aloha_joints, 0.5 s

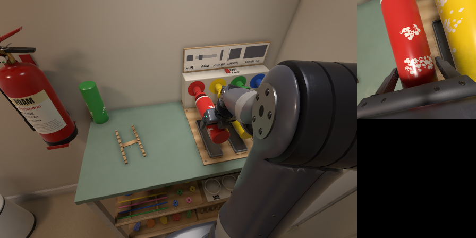R joints 19 14 106 12 38 -27, 472 -107 129, 42 0 -91, 0 -100 0, 88. Torso joints 407. Base. Head -12 44. Camera 21 136 637, 70 -15 -70, -21 -98 0
[0.323, 0.239, 1.841, 0.211, 0.660, -0.465, 0.80, 0.407, 0.000, 0.000, 0.000, -0.210, 0.768]

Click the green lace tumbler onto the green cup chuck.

[0.334, 0.166, 1.687, 0.277, 0.942, -0.289, 0.80, 0.407, 0.000, 0.000, 0.000, -0.210, 0.768]
